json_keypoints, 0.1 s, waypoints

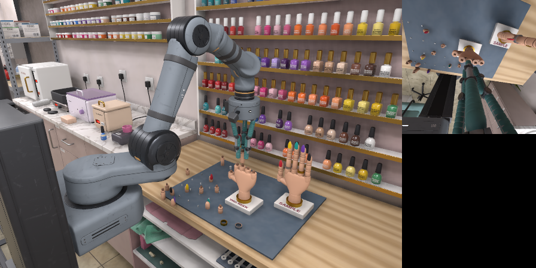R 531 -117 208, 1 0 -100, 84 -54 1, 16. Base. Camera -187 -622 620, 67 65 -36, 69 -72 -2
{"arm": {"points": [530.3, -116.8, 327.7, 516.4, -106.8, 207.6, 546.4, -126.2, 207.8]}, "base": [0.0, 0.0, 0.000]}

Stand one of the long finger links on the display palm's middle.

{"arm": {"points": [531.7, -117.1, 316.1, 519.9, -108.6, 196.0, 544.8, -124.7, 196.1]}, "base": [0.0, 0.2, 0.000]}
